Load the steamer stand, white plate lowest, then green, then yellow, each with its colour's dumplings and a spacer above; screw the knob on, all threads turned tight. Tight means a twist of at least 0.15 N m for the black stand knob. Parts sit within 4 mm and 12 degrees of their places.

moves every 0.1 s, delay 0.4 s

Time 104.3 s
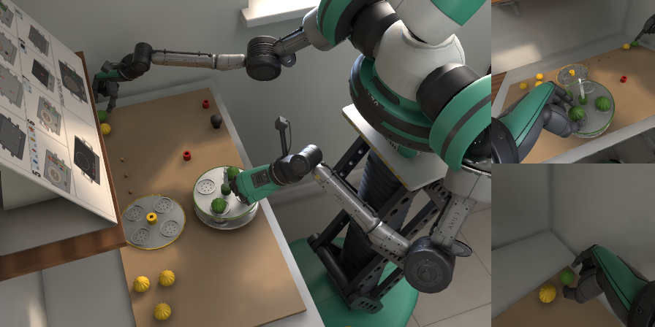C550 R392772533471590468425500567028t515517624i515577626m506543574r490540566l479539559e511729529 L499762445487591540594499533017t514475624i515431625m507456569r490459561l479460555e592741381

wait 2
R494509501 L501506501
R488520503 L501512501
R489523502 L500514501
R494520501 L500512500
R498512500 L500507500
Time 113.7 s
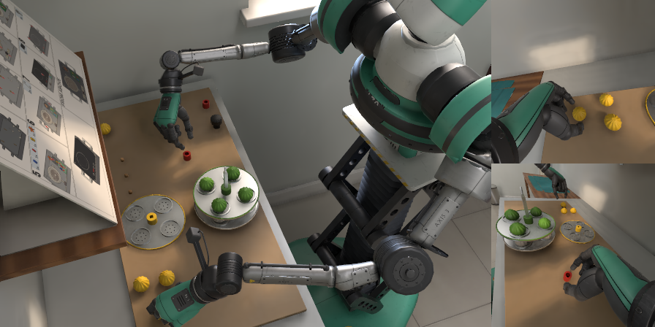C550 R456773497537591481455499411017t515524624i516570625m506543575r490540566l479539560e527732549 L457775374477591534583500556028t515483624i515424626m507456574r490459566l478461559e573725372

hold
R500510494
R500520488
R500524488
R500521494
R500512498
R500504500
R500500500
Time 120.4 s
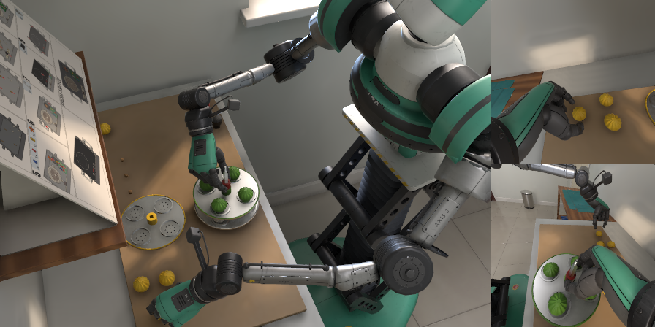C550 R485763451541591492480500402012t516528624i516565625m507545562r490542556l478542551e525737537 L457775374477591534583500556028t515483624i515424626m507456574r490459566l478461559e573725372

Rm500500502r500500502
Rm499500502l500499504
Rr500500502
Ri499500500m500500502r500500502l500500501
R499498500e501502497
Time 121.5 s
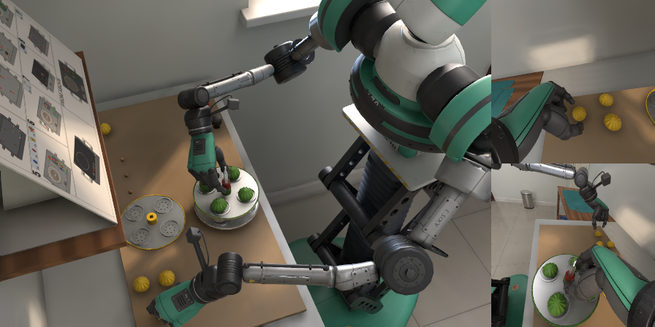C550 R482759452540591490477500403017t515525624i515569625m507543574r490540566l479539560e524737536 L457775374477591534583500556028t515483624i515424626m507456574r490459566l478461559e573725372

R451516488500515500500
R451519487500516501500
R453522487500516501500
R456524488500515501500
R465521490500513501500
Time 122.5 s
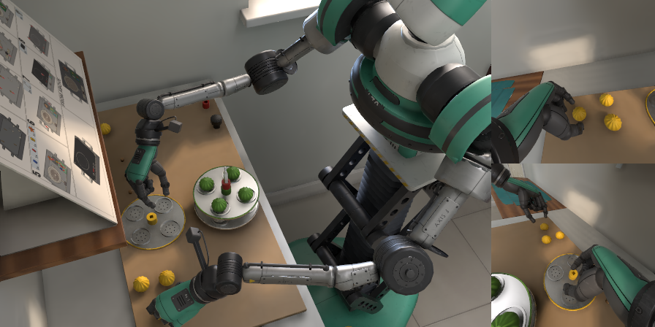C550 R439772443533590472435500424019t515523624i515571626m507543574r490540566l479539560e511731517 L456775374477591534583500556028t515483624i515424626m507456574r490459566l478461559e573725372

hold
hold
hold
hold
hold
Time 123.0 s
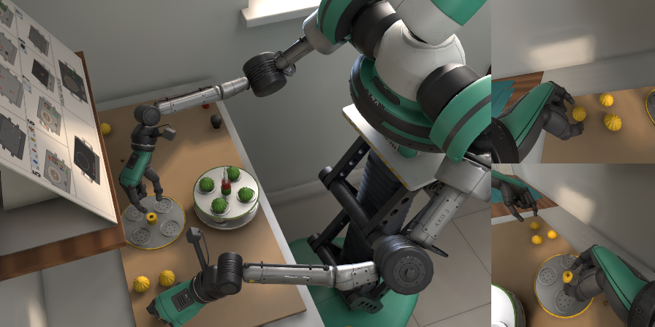C550 R438773442531591472433500425019t515523624i515571626m507543574r490540566l479539560e511731516 L457775374477591534583500556028t515483624i515424626m507456574r490459566l478461559e573725372

R498510494
R497520488
R498523489
R498520495
R500512498
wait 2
R500500501t500503500i500497500
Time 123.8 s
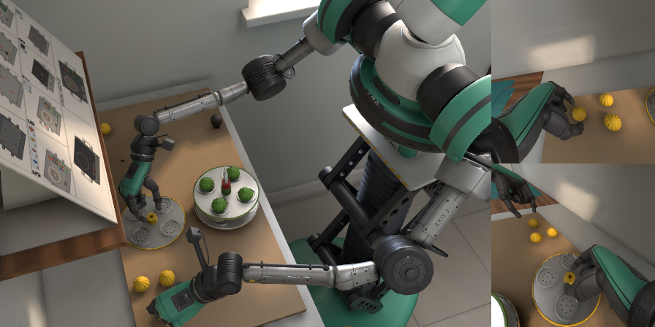C550 R437780439532590472433500425019t515523624i515571626m507543574r490540566l479539560e510731510 L456775374477591534583500556028t515483624i515424626m507456574r490459566l478461559e573725372

Rt500505500i500494500
Rt500505500
R500500500t500504500i500494500
Rt500504500i500494500
Rt500503499i500496499
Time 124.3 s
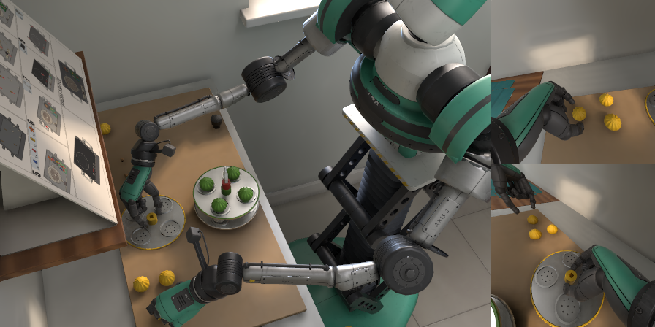C550 R437783439531591472433500426015t515525624i515568626m507543574r490540566l479539560e510731510 L457775374477591534583500556028t515483624i515424626m507456574r490459566l478461559e573725372

Rt501509498i502490497m500500498r500500498l500500498
Rt502516495i503485494m500500497r500500497l501500497
Rt502517495i503484494m500500497
Rt501518495i502483495m500500497r500500497l501501497
Ri502483495m500500497r500500497
Rm500500497r500500497l500500498
Ri503483494m500500497r500500497l500500498
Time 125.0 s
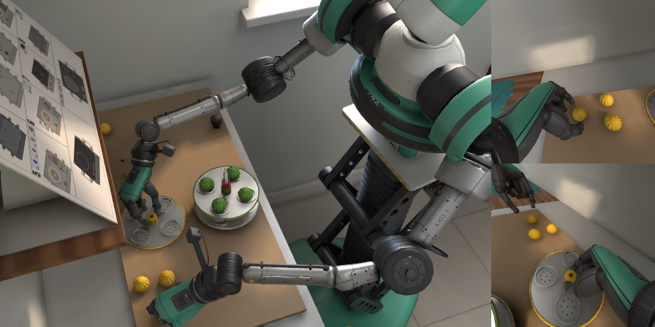C550 R437783439531591472433500426010t515529624i516563625m507543571r490540563l479539557e510731510 L456775374477591534583500556028t515483624i515424626m507456574r490459566l478461559e573725372

R500497500
R500486500m500500497r500501497l500501498
R501472500
R507460502500499500500t502518495m500500497l500501498
R514454504500498500500m500501498r499501499
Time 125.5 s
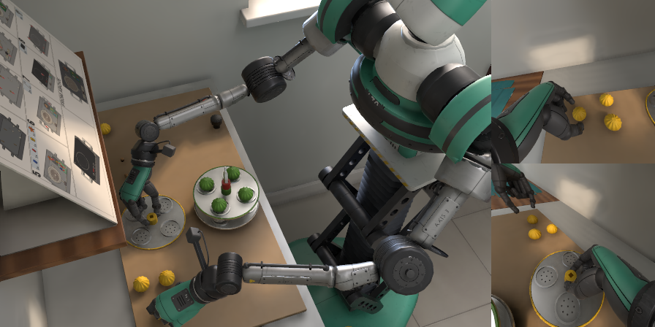C550 R437782439531591472433500426010t515528624i515563625m507543567r491540559l479540554e510731510 L457775374477591534583500556028t515483624i515424626m507456574r490459566l478461559e573725372

R522452506500497500500
R527453508500497500500
R529454508500496499500m500501499r500502499l500501499
R530455508500496499500
R529458507500497499500
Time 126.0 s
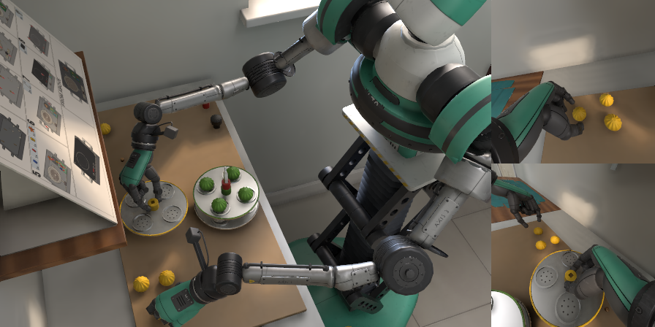C550 R444760440531591473435499424010t515528624i515563625m507544563r490541557l478541551e511732518 L456775374477591534583500556028t515483624i515424626m507456574r490459566l478461559e573725372

R529465508500497499500
R535478510500496499500
R542491511500496499500
R547498513500497499500
R548500513500497499500
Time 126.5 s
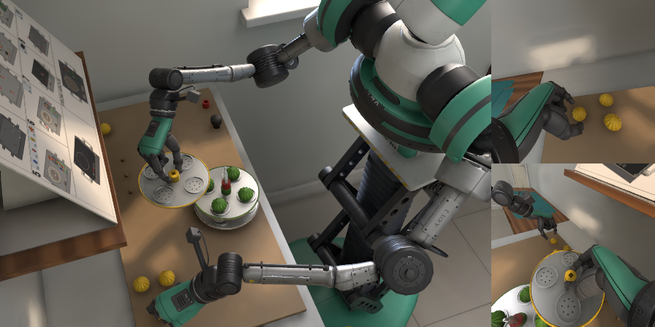C550 R459740444533591475440499420011t515528624i515563625m507545563r490543556l478542550e513732526 L457775374477591534583500556028t515483624i515424626m507456574r490459566l478461559e573725372

R542500511500497499500
R531500508500497499500
R516500504
R505500501
hold
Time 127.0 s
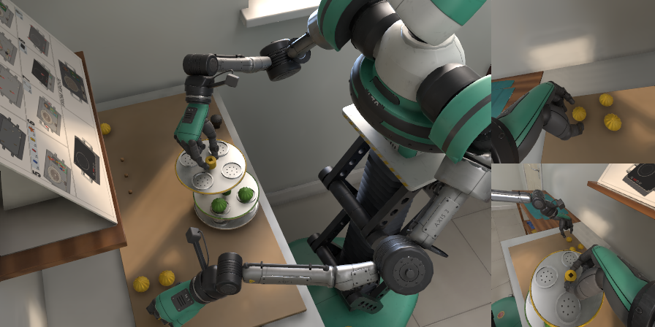C550 R481739450534591476444500417011t515528624i515563625m507545563r490543556l478542550e524736538 L457775374477591534583500556028t515483624i515424626m507456574r490459566l478461559e573725372

hold
hold
hold
hold
Rt503518495
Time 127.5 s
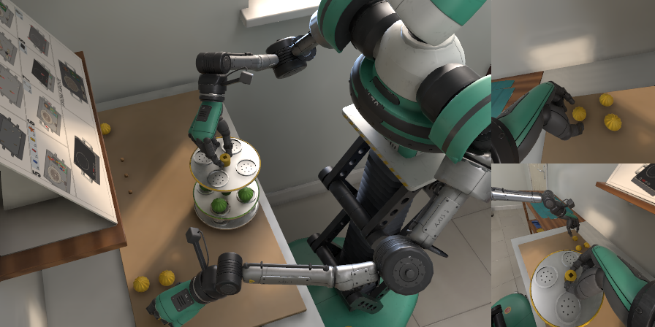C550 R485739451535591477445500416011t515528624i515563625m507545563r490543556l478542550e526737540 L456775374477591534583500556028t515483624i515424626m507456574r490459566l478461559e573725372

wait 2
R500501500
R500503500501501501500
R501505500502502501500
R501505500
R501505500500501500500
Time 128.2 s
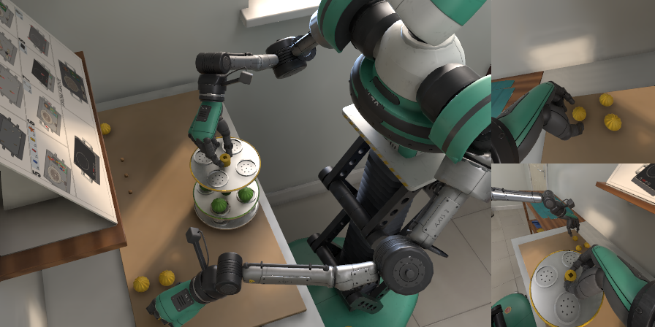C550 R485739451535591477445500416011t515528624i515563625m507545563r490543556l478542550e526737540 L457775374477591534583500556028t515483624i515424626m507456574r490459566l478461559e573725372

R500506501
R500505501
R500505500
R500505500
R500505500
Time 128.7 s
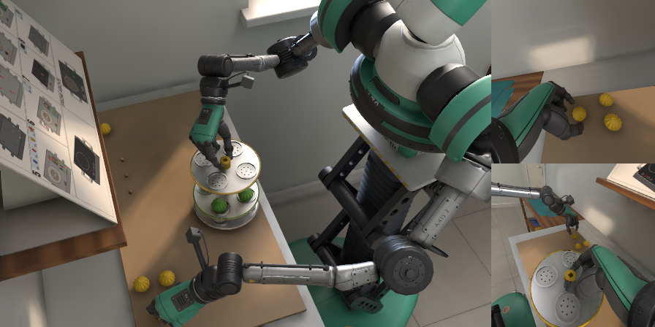C550 R485742451534591478443501418011t515528624i515563625m507545563r490543556l478542550e528737541 L457775374477591534583500556028t515483624i515424626m507456574r490459566l478461559e573725372

R500505500e504503498
R501505500
R500505500
R500505500
R500506500
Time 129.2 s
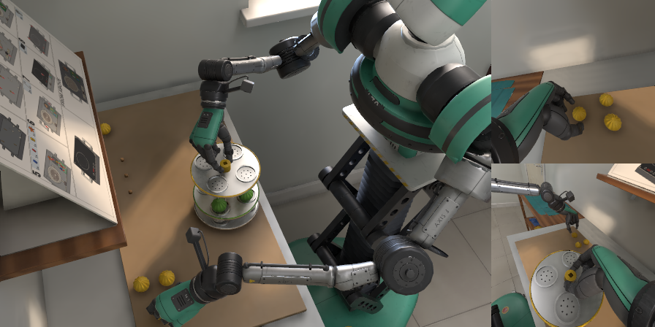C550 R485745451534591478443501418011t515528624i515563625m507545563r490543556l478542550e530738541 L457775374477591534583500556028t515483624i515424626m507456574r490459566l478461559e573725372

R500506500
R500504500
hold
R501500500
hold
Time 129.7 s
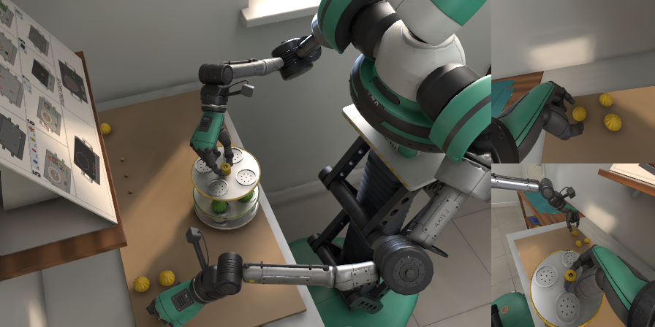C550 R485749451534591477443501418011t515528624i515563625m507545563r490543556l478542550e531739541 L457775374477591534583500556028t515483624i515424626m507456574r490459566l478461559e573725372

hold
hold
hold
hold
R500498499
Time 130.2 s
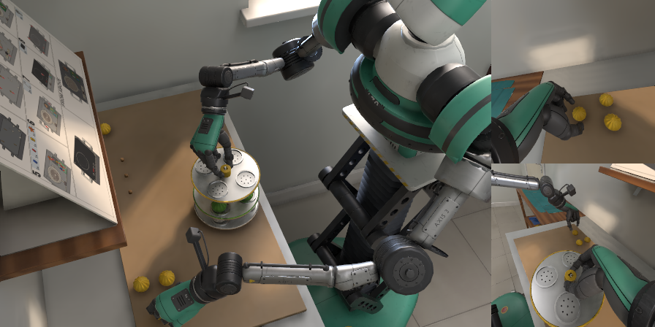C550 R485749451534591478443501418011t515528624i515563625m507545563r490543556l478542550e531739541 L456775374477591534583500556028t515483624i515424626m507456574r490459566l478461559e573725372

hold
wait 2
R501507500500499500500
R501514500500497500500
R500517500500497500500
R500514499500498500500
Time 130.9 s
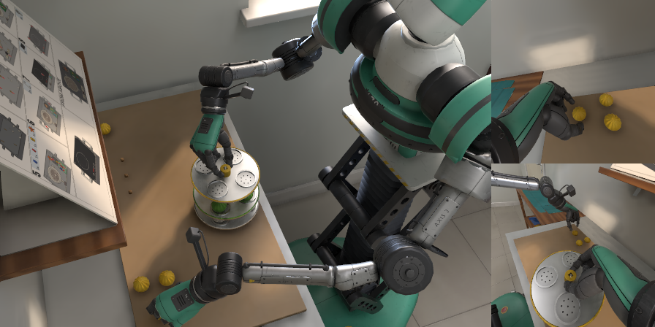C550 R485749451534591478443501418011t515528624i515563625m507545563r490543556l478542550e531739541 L457775374477591534583500556028t515483624i515424626m507456574r490459566l478461559e573725372

R501509500
R501505500500499500500t502514496i502488496
Rt501505499i501496499
R500501499t500499500i500501500
Rt500499500i500501500
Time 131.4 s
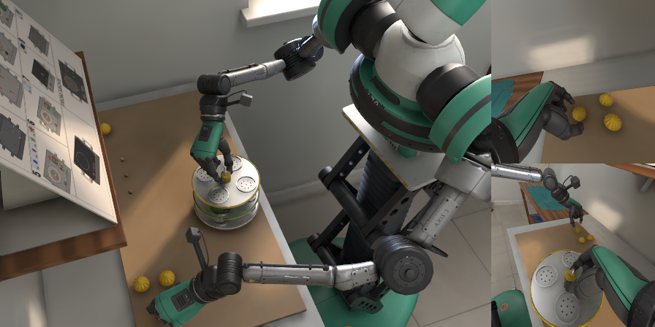C550 R485756451535591479447501415011t515528624i515563625m507545563r490543556l478542550e533739541 L456775374477591534583500556028t515483624i515424626m507456574r490459566l478461559e573725372

Rt500498500i500502500
Rt500498500i500502500
Rt500495500i500506500m500499502r500499501l500499501
Rt500497500m500499505r500499502l501497503
Rm500500506r500498506l500499504
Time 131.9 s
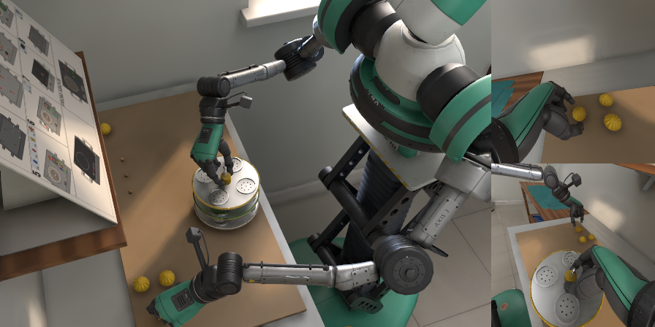C550 R485757450535591479447501415015t515525625i515566626m507545563r490543556l478542550e533739541 L457775374477591534583500556028t515483624i515424626m507456574r490459566l478461559e573725372

Rm499500506r500499504l500500505
Rm499500506r500499507l500499505
Ri499501500m500500502r500499505l500500503
Rm500500502r500499503
Rm500500502r500500501l501500501
Rr500500501l501499502
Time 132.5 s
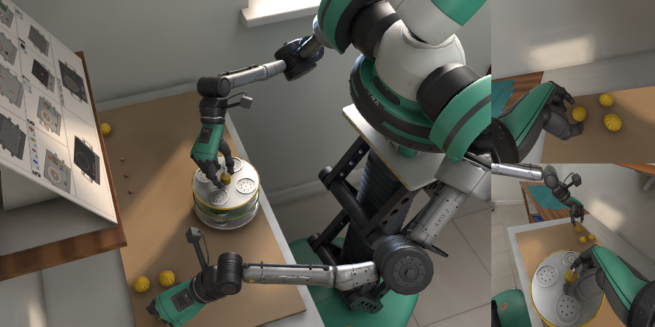C550 R485757451535591479447501415020t515522625i516570625m506544571r490541562l478540556e533739541 L457775374477591534583500556028t515483624i515424626m507456574r490459566l478461559e573725372

R499498501500501500500
R494490504500503500500m500500501
R488481506500505500500
R480481506500508500500
R474487503500511500500t500498500i500502500
R469495492500513500500t500495500i500505500
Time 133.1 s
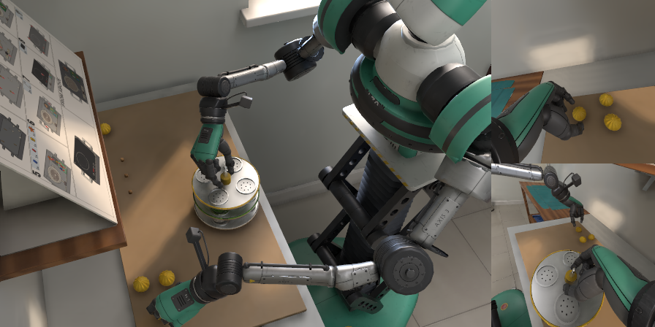C550 R484755451535591479446501416020t515522625i515571625m506544574r490540566l479539560e533739541 L457775374477591534583500556028t515483624i515424626m507456574r490459566l478461559e573725372

R467501478500514500500
R469509466500516500500
R473515459499517501500
R476518456499518501500
R478519455500518501500
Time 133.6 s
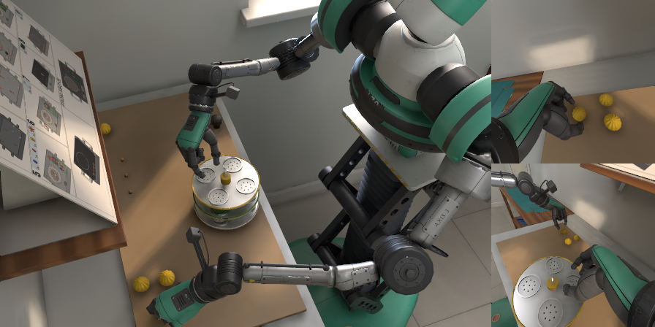C550 R470750449530591472430501429026t515519625i515576626m506544574r490540566l479539560e526738536 L457775375477591534583500556028t515483624i515424626m507456574r490459566l478461559e573725372

R479520454500518501500
R479521454499518501500
R479521454499518501500e493494461
R478520454500518501500e483486466
R478520454500518501500e479479466
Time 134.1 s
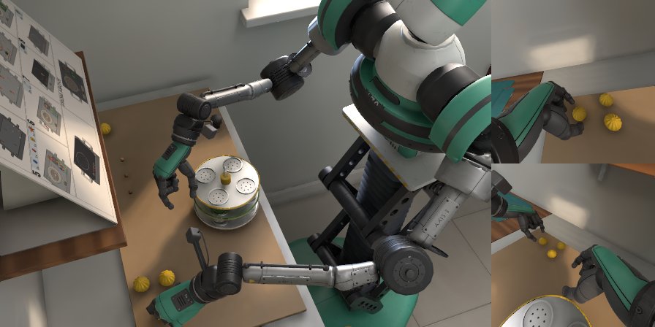C550 R457758429521591464413501451028t515518625i515576626m506544574r490540566l479539560e522740516 L457775374477591534583500556028t515483624i515424626m507456574r490459566l478461559e573725372

R479520456500518501500e481476463
R482515464499515501500e489478463
R487511474499511501500
R494506485
R499502495500502501500
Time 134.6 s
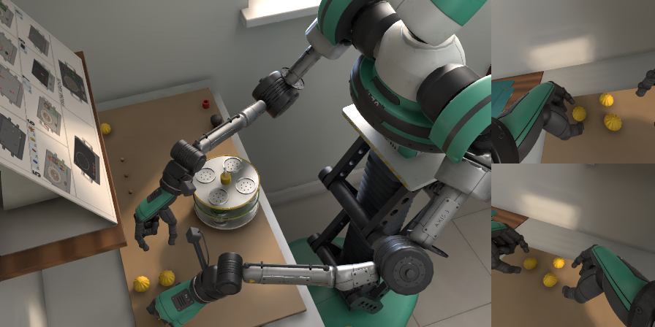C550 R445769405509591459402501481028t515517625i515576626m506544574r490540566l479539560e514732496 L457775374477591534583500556028t515483624i515424626m507456574r490459566l478461559e573725372

hold
hold
hold
hold
hold
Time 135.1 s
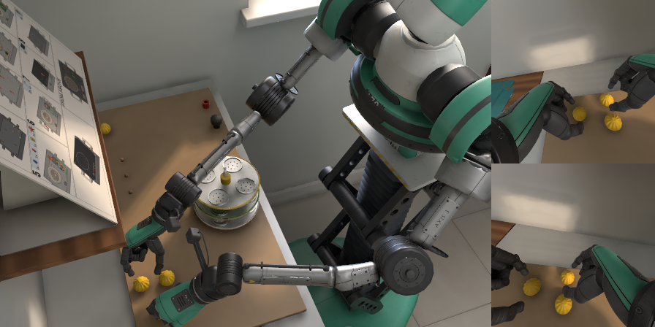C550 R440773396502590457400500494028t515517625i515576626m506544574r490540566l479539560e514728487 L457775374477591534583500556028t515483624i515424626m507456574r490459566l478461559e573725372

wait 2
R495510497
R490520493
R491523494
R496520497
R499512500e498495496
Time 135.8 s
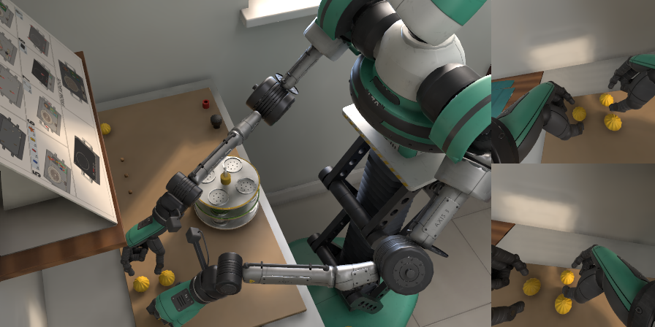C550 R439775395502590457400500494028t515517625i515576626m506544574r490540566l479539560e514727486 L457775374477591534583500556028t515483624i515424626m507456574r490459566l478461559e573725372

Re497497500
hold
R500500500t500505500i500497500
Rt500507500i500494500
hold
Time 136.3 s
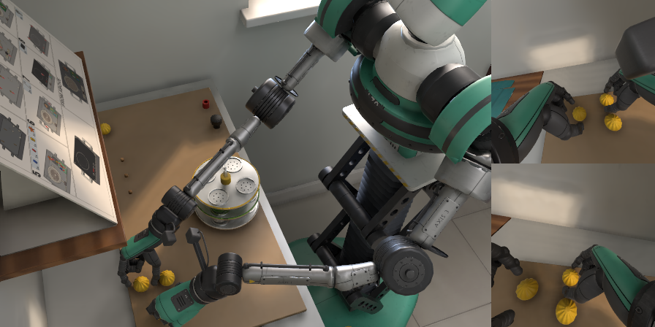C550 R436783394502590457400500494028t515517625i515576626m506544574r490540566l479539560e513723481 L457775374477591534583500556028t515483624i515424626m507456574r490459566l478461559e573725372

R500500500t500505500i500494500
Rt500501500i500498500
Rt501504499i501495499m500500499r500500498l500500499
Rm500500497r500500497l500500497
Rt500506499i500494499r500500497
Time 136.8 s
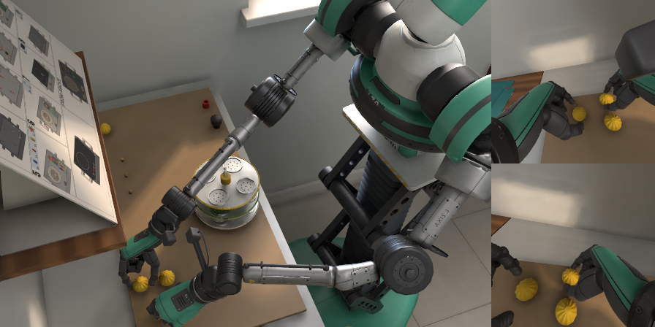C550 R436783394502590457400500494020t515523625i515572626m506544574r490540566l479539560e513723481 L457775374477591534583500556028t515483624i515424626m507456574r490459566l478461559e573725372

Rm500500497r500500497l500500497
Rm500500497r500501498l500501498
Rr500501498
R501498500
R501487502500498500500
R502475506500496500500
R508471517500493500500
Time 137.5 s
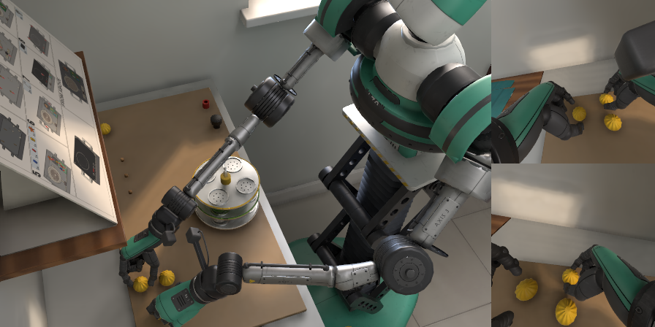C550 R436783394502590457400500494018t515524624i515570625m506544569r490541561l478540555e513723481 L457775374477591534583500556028t515483624i515424626m507456574r490459566l478461559e573725372

R516473529500489500500
R521475539500486500500
R523476544500484500500
R525477545500483499500
R526476545500483499500e498499557
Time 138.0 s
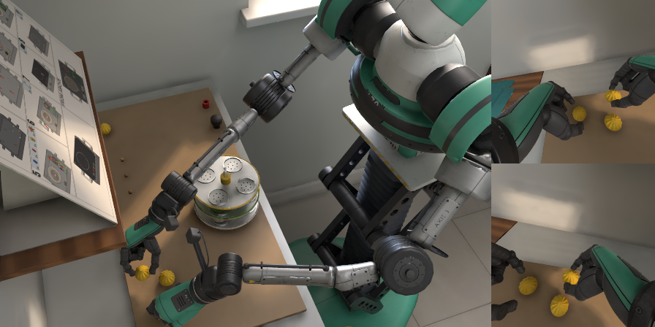C550 R440772400506590458401499485017t515525624i515570625m506544569r490541561l478540555e512729494 L457775374477591535583500556028t515483624i515424626m507456574r490459566l478461559e573725372

R526476544500483499500
R525477545500483499500
R524477545500483499500
R525479546500482499500
R526484547500482499500
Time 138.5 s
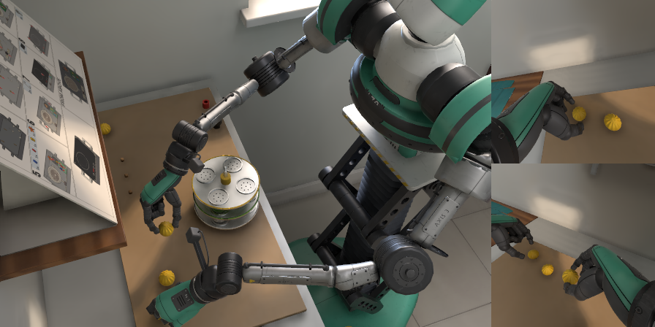C550 R455759425518591462411499454017t515525624i515569625m506544569r490541561l478540555e512732523 L457775374477591534583500556028t515483624i515424626m507456574r490459566l478461559e573725372

R525489546500484499500
R521494539500487499500
R516498529500490499500
R508500516500494499500
hold
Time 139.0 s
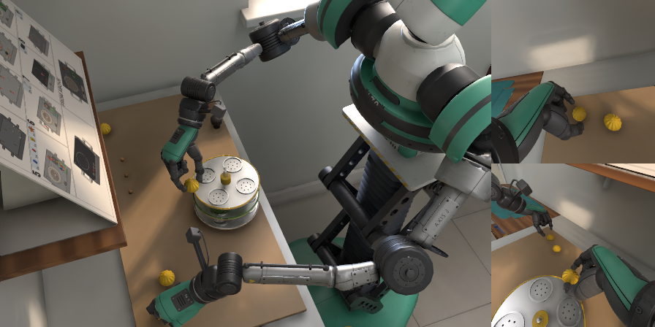C550 R469750449528591470428499430017t515525624i515569625m506544569r490541561l478540555e516723549 L457775374477591534583500556028t515483624i515424626m507456574r490459566l478461559e573725372

hold
hold
hold
hold
hold
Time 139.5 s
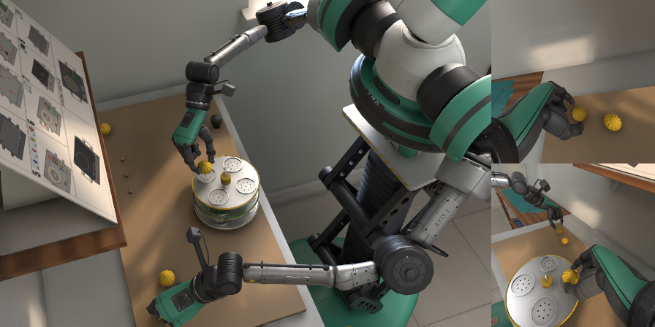C550 R472750455531591472434500425017t515525624i515569625m506544569r490541561l478540555e519719557 L457775374477591534583500556028t515483624i515424626m507456574r490459566l478461559e573725372

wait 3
R501510499 L494510499
R501519498t500503499i501497499 L489520499
R500517499t500501500i500499500 L490524500
Rt500499500i500501500 L494521500
Rt500499500i500501500 L498513500
Rt500498500i500502500
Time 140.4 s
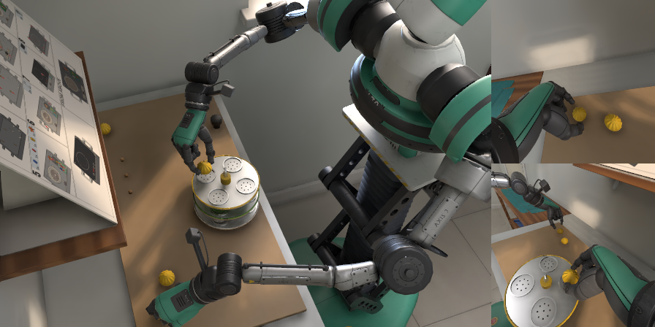C550 R472754454531591472433500425017t515525624i515569625m506544569r490541561l478540555e520720556 L454779374477591535583499556028t515483624i515424626m507456574r490459566l478461559e570725375

Rt500497500i500503500
Rt500494500i500505500m500500501r500500501l500500501 Lt500497500i500503500
Rm500500503r500500502l500500502 Lt500495500i500506500
Rm500500504 L500500500
Rm500500504r500500502l500500502 Lt500496500i500506500
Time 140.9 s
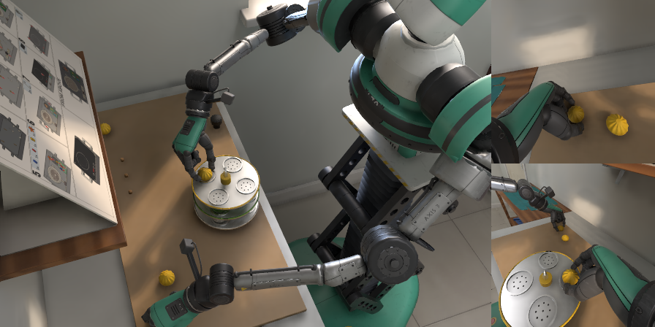C550 R472756454531591472433500425020t515523624i515572625m506544569r490541561l478540555e520721556 L453785374477591534583500556028t515483624i515424626m507456574r490459566l478461559e567725378

Rr500500502 Lt500496500i500506500
Lt500501500i500502500
Rr500500502l500500501 Lt501497500i501505499m499500499r500500499l501500499
Lt501496499m500500497r500500497l501499498
Rr500499501l501499501 L500500500t500494499i500505499l501500497
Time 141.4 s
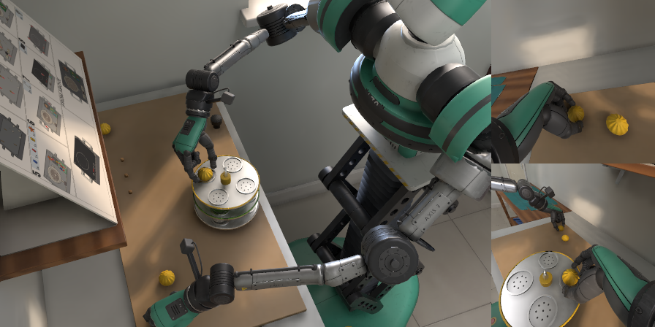C550 R472756454531591472433500425027t515518624i515576625m506544573r490541564l478540558e520721556 L453785374477591534583500556020t515478624i515430626m507456574r490459566l478461559e567725378

Rl501499501 Lt500494499m500500497r500500497l500500498
Lm500500497r500499497l500500498
hold
hold
R496489504500501500500 L501487502500501500500
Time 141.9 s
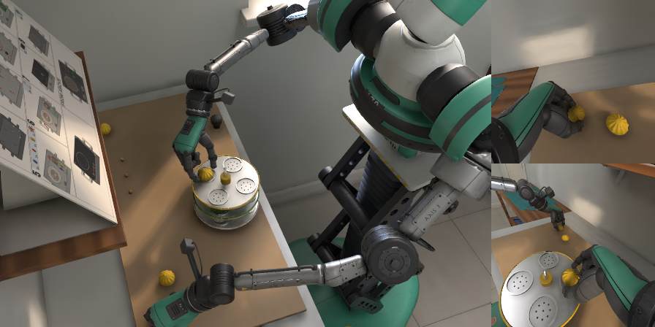C550 R472756454531591472433500425028t515517624i515576625m506544574r490540566l479539559e520721556 L453785374477591534583500556019t515477624i515432626m507456571r490459563l479461556e567725378

R491481508500503500500 L504474505
R487485512500506500500 L511470516500502500500
R483496516500508500500 L519474528500503500500
R475505523500512500500 L525475538500504500500
R467509529500517500500 L527476542500505500500e522507490
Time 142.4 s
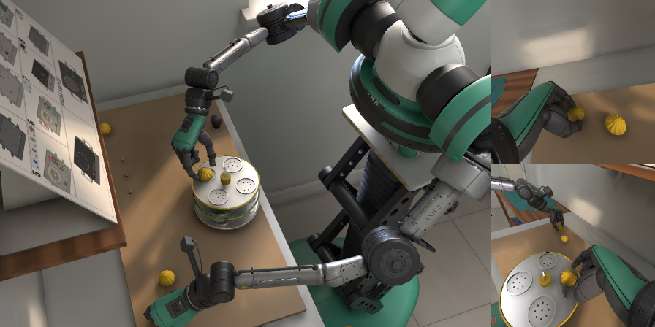C550 R470752456531591471432500427028t515517624i515576625m506544574r490540566l479539559e519719557 L453780375477591534583500556018t515477624i515432625m507456568r490459561l479460555e569725376

R463512532500519500500 L528476544501505500500
R462513533500520500500 L529477545501505499500
R463512533500520500500 L529477545501506499500
R463512533500520501500 L529478545500506499500
R463512533500519501500 L529479545500505500500
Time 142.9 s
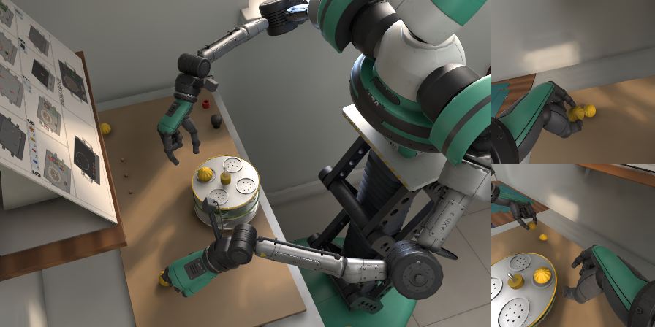C550 R454754470522591464414500448028t515517624i515576625m506544574r490540566l479539559e522716562 L467765396479591536587500549017t515476624i515432625m507456568r490459561l479460555e580729371

R463512533500519500500 L529483546501505500500
R463512532501520500500 L530486547501506499500
R462512532501520501500 L530489548500506499500e502506507
R462512532500520501500 L530493548500505500500e501507509
R463512532500520501500 L530496546501505500500e501508512
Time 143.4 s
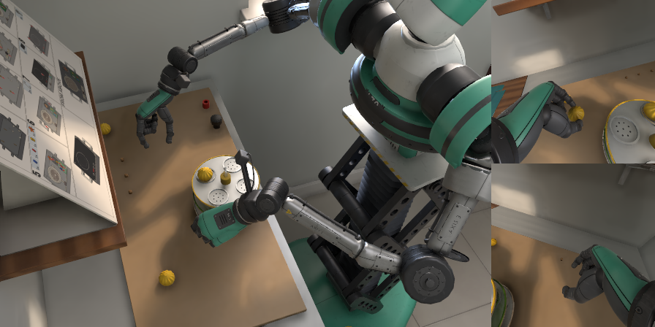C550 R436760486509590458402500478028t515517624i515576625m506544574r490540566l479539559e523716562 L481755417482591538591500542017t515476624i515432625m507456568r490459561l479460555e586733372

R463513532501520500500 L525499539501504499500
R463512532501519500500 L518499529500503499500
R463512531500519500500 L510500515
R463512529500519501500 L503500505500501500500
R469510524501516501500
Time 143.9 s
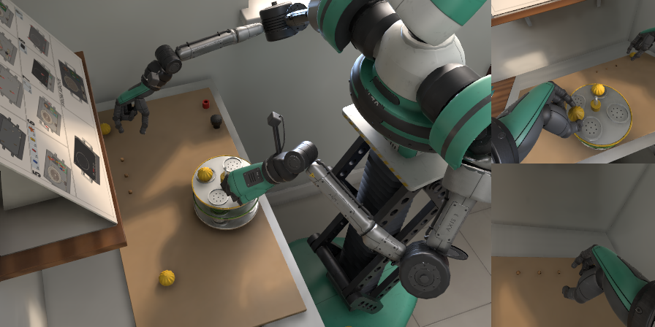C550 R415766504494590457401500514028t515517624i515576625m506544574r490540566l479539559e520720556 L496751441486591539594500534017t515476624i515432625m507456568r490459561l479460555e587737377

R478507517501512500500
R488503509501507500500
R496500503
Lt499496499i501505499
hold
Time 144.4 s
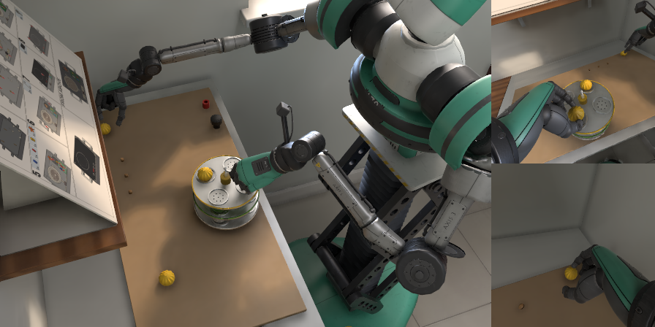C550 R398772518482590461409500542028t515517624i515576625m506544574r490540566l479539559e512722545 L499752445487591539594500533017t515476624i515432625m507456568r490459561l479460555e587738379

hold
hold
hold
hold
hold
